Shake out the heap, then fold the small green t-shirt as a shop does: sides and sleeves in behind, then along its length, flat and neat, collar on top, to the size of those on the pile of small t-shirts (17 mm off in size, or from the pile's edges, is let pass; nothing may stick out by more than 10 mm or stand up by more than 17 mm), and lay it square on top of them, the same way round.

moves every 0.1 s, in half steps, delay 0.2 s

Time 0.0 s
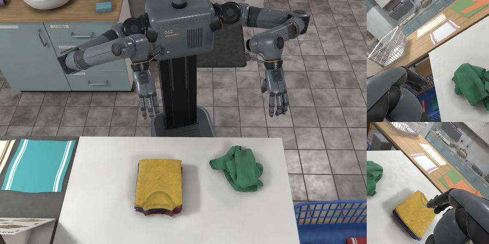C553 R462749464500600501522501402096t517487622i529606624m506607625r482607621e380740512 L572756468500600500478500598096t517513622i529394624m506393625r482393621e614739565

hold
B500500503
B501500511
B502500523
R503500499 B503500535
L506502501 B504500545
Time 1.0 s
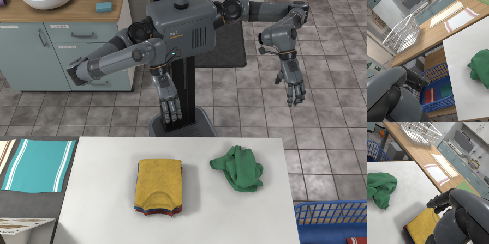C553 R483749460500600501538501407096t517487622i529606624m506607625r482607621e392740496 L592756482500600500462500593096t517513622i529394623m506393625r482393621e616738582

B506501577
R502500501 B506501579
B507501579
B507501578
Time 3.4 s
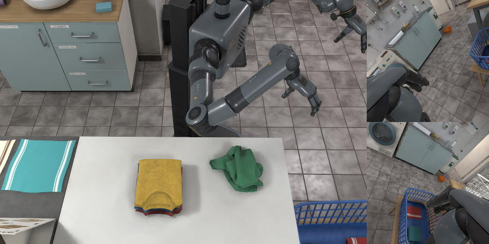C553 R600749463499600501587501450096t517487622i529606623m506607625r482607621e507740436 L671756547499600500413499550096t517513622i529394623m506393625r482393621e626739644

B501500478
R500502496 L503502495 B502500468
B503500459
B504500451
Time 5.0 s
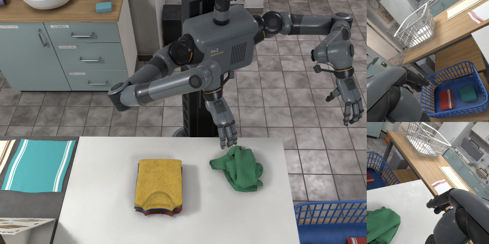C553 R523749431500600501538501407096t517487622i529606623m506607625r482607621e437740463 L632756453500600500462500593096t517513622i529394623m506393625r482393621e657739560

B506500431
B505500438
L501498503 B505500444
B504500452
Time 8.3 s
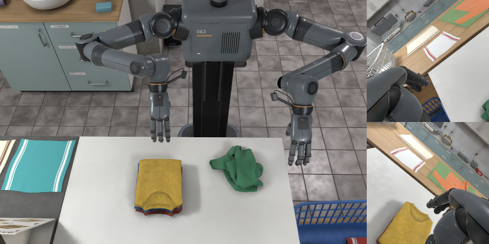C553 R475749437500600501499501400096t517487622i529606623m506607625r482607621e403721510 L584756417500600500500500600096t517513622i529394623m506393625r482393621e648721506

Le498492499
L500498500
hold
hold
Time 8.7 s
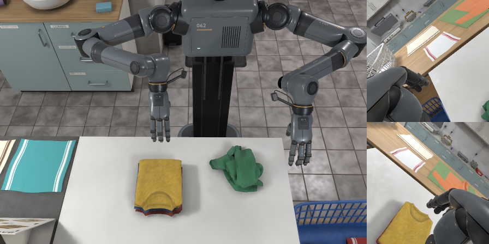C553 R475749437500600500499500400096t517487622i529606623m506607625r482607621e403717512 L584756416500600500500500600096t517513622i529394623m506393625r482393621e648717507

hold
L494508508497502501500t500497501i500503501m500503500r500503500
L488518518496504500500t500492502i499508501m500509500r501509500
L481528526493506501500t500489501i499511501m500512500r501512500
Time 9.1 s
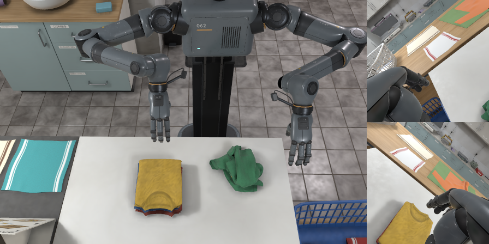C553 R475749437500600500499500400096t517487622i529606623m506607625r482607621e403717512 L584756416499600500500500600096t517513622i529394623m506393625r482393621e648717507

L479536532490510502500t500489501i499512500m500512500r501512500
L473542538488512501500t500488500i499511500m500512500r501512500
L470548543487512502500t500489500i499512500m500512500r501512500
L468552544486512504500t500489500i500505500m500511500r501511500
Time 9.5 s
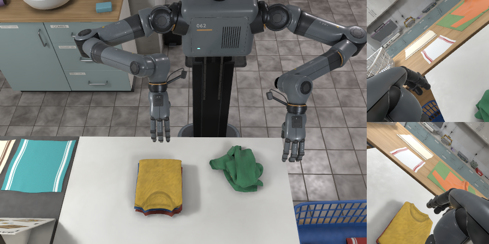C553 R475749437500600500499500400096t517487622i529606623m506607625r482607621e403717512 L580761421499600495505505600081t517502624i528406625m506405625r483405621e649719511

L468550544487512502500t500496500i500505500m500505500r500505500
L467550546487514502500t500497500i500504500m500503500r500503500
L467550546487514502500i500502500
L469552545487512502500t500485498i499507499m500505499
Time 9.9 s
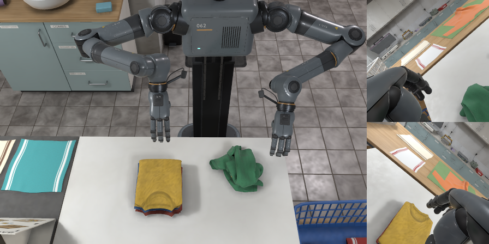C553 R475749437500600500499500400096t517487622i529606623m506607625r482607621e403717512 L573772431496599485514515598058t517490624i527415625m506417625r484418621e651725518

L469550545485512503500t500498500i500501500m500501500e494538537
L469552545485514503500t500489499i499507500m500504500
L468550542487514502500t500506500i500498500m500498500
L470546539489512503500i500498500
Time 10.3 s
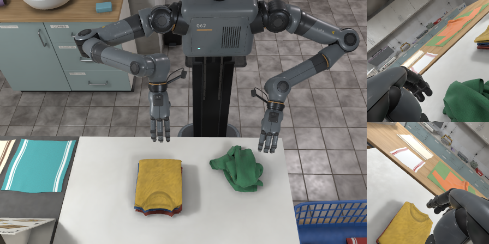C553 R475749437500600500499500400096t517487622i529606623m506607625r482607621e403717512 L566783440492597475523526594045t517482623i526421624m506421624r484419621e650733526

L475540534490510502500m500498500
L480532528493508501500
L487522520495506502500
L492512511
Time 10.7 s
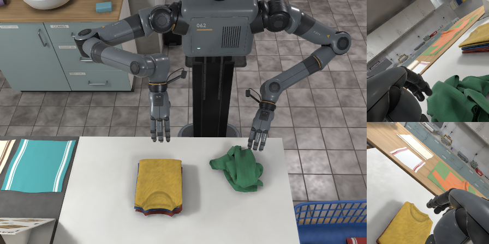C553 R475749437500600501499501400096t517487622i529606623m506607625r482607621e403717512 L560792449488594467531535589051t517487623i527420625m506419624r484419621e647742535

hold
hold
hold
hold
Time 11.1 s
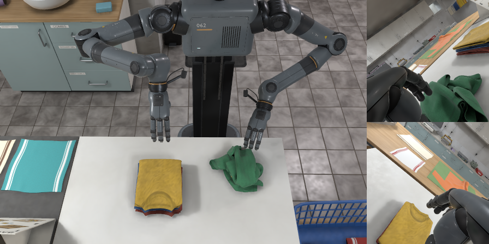C553 R475749437500600500499500400096t517487622i529606623m506607625r482607621e403717512 L558795451487593465533537587052t517488623i527419625m506419624r484419621e646745538

L502510501497500501500
L502524501494500503500
L502534501491500504500
L501540503489500503500e479530532
L499542502488500505500e474532536
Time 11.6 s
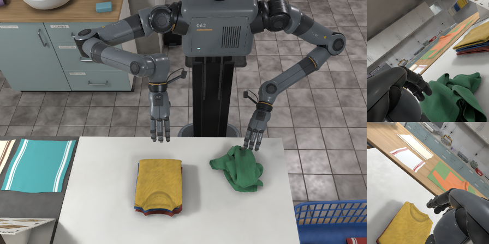C553 R475749437500600500499500400096t517487622i529606623m506607625r482607621e403717512 L558798451486592463532539586052t517488623i527419625m506419624r484419621e645746540

L499540502487500507500e468536542
L499532502486500506500e466536547
L501528503488500505500e464532546
L501520503489500503500e469524538
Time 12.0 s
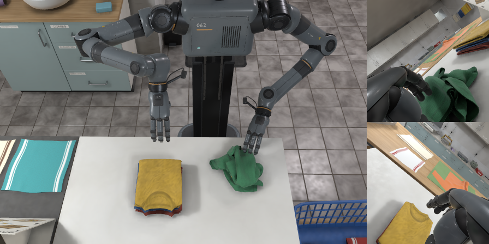C553 R475749437500600500499500400096t517487622i529606623m506607625r482607621e403717512 L558806451483588455531548582052t517488623i527419625m506419624r484419621e639753548

L499514497492500502500e474520527
L494508486496500503500
L490504472
L491502470t500500501
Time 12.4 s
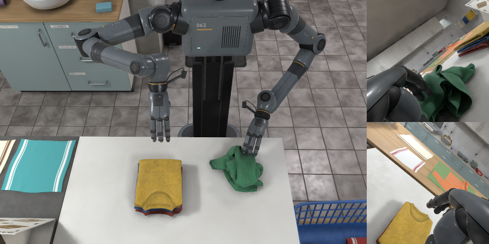C553 R475749437500600500499500400096t517487622i529606623m506607625r482607621e403717512 L558811451481583448529555578052t517488623i527419625m506419624r484419621e632759556

L492502477
L496502486
L498502495
Lt499502500
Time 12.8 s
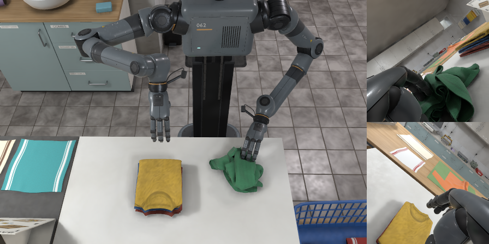C553 R475749437500600500499500400096t517487622i529606623m506607625r482607621e403717512 L556811446480583448529556578051t517486624i527419625m506419624r484419621e631762552

Lt499503500
hold
Lt500499500i500503500m500503500r500503500
Lt500496500i500505500m500505500r500505500
hold
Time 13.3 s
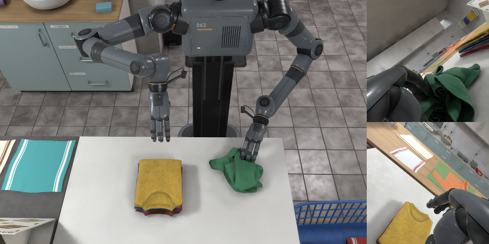C553 R475749437500600500499500400096t517487622i529606623m506607625r482607621e403717512 L555811445480583448529555578051t517486624i527419625m506419624r484419621e631763551

Lt500496500i500505500m500505500r500505500
L500500500t500496500i500505500m500505500r500505500
Lt500496500i500505500r500505500
Lt500496500i500505500m500505500r500505500
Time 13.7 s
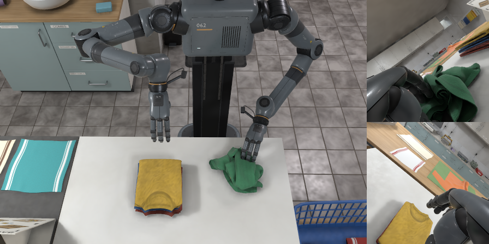C553 R475749437500600500499500400096t517487622i529606623m506607625r482607621e403717512 L555812445480583448529555578041t517482624i526425625m506425624r485424621e630763551

Lt500496500i500505500m500505500r500505500
Lt500495500i500505500r500505500
Lt500495500i500505500m500505500r500505500
Lt500495500i500505500m500505500r500505500
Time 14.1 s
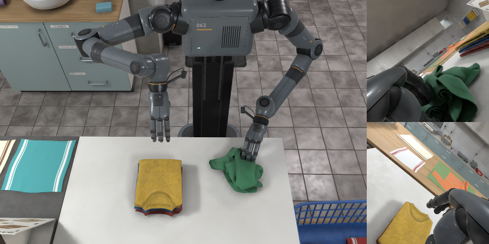C553 R475749437500600500499500400096t517487622i529606623m506607625r482607621e403717512 L555812445480583448529556578030t517477624i525431625m506431624r485431621e630763552

Lt500495500i500505500m500505500r500505500
Lt500495500i500505500m500505500r500505500
Lt500495500i500505500m500505500r500505500
Lt500495500i500505500m500505500r500505500
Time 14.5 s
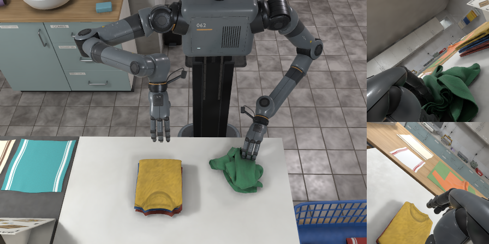C553 R475749437500600500499500400096t517487622i529606623m506607625r482607621e403717512 L555812445480583448529556578019t517472624i525437625m506436625r486437621e630763552

Lt500494500i499505500m500505500r500505500
Lt500494500i499506500m500505500r500505500
Lt500494500i499506500m500505500r500505500
Lt500494500i499507500m500506500r500506500
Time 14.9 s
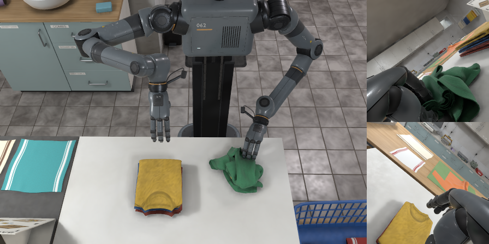C553 R475749437500600500499500400096t517487622i529606623m506607625r482607621e403717512 L555812445480583448529556578007t517466624i524443625m506442625r487443621e630763552

Lt500492499i499508498m500506499r501506500
Lt500496499m500507499r501506500
Lt500493498i500505499m500503499
Lt502479493i499512496m500506497
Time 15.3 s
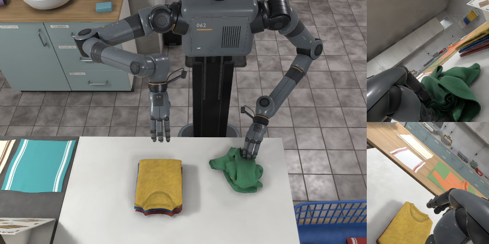C553 R475749437500600500499500400096t517487622i529606623m506607625r482607621e403717512 L555812445480583448529556578003t517465625i524446626m506446626r487449621e630763552

Lt504464485i498520492m500509494
Lt506456477i498526487m500513492
L502500501m500513493
L502502501
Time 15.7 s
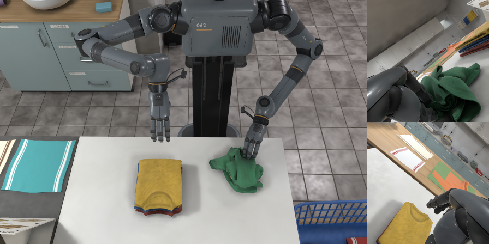C553 R475749437500600500499500400096t517487622i529606623m506607625r482607621e403717512 L555812445480583448529556578001t516464625i524447626m506447625r487452621e630763552

L501502503
L502502505
hold
L501504503
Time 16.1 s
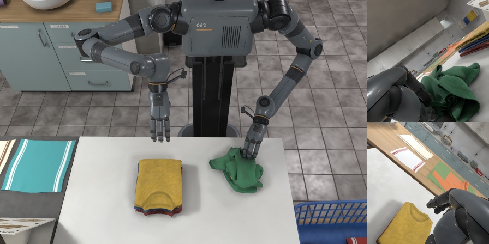C553 R475749437500600500499500400096t517487622i529606623m506607625r482607621e403717512 L556812446480583448529556578000t516463625i524447626m506447625r487452621e630763552

L501504503
L502504505
hold
L501502503
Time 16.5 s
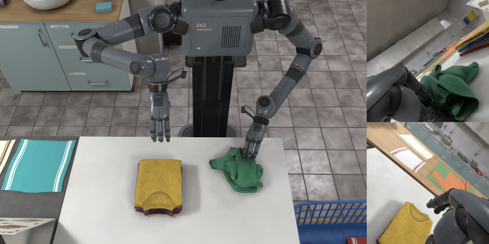C553 R475749437500600500499500400096t517487622i529606623m506607625r482607621e403717512 L556812446480583448529556578000t516463625i524447626m506447625r487452621e630763553

L501502503
L503504504
hold
L503502504
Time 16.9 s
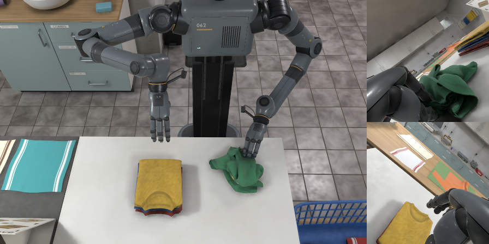C553 R475749437500600500499500400096t517487622i529606623m506607625r482607621e403717512 L556813447480583448529556578000t516463625i524447626m506447625r487452621e630763554

hold
L501502503
hold
L501504503
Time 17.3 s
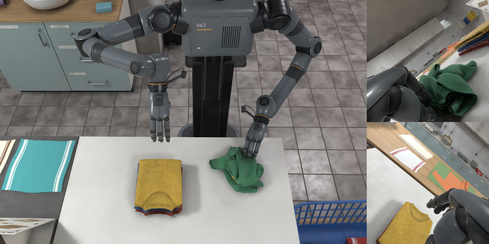C553 R475749437500600500499500400096t517487622i529606623m506607625r482607621e403717512 L557813448480583448529556578000t516463625i524447626m506447625r487452621e630762555

hold
hold
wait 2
L500498500
L503488499
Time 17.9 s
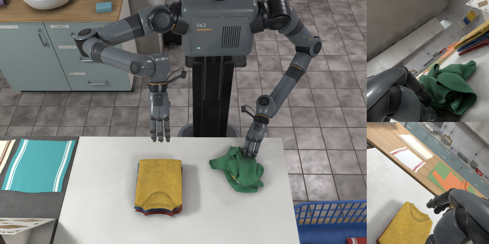C553 R475749437500600500499500400096t517487622i529606623m506607625r482607621e403717512 L557814448480583448529556578000t516463625i524447626m506447625r487452621e629763555

L503478499
L504464497
L505454498
L506446497e534470482
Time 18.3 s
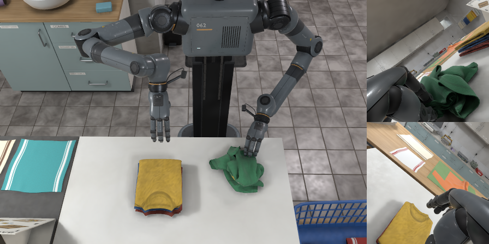C553 R475749437500600500499500400096t517487622i529606623m506607625r482607621e403717512 L557811448480583448529556578000t516463625i524447626m506447625r487452621e631761555

L507440495e537464477
L510438494e536462479
L512438495e534460479
L511438492e532458478
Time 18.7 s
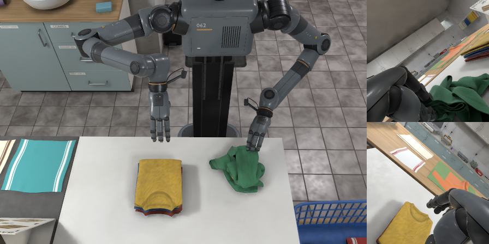C553 R475749437500600500499500400096t517487622i529606623m506607625r482607621e403717512 L558800447480583448529556578000t516463625i524447626m506447625r487452621e638755551

L513438489e530456478
L516438488
L516438486
L517438484498500499500
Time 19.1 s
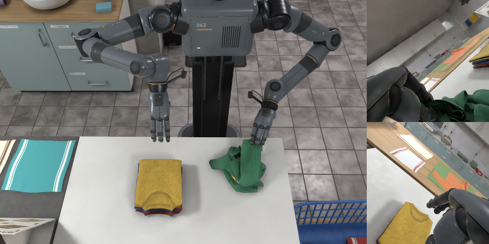C553 R475749437500600500499500400096t517487622i529606623m506607625r482607621e403717512 L561786446480583448529556578000t516463625i524447626m506447625r487452621e645746546

L519440485
L519446485e520446484
L516454486e517448484
L513464489
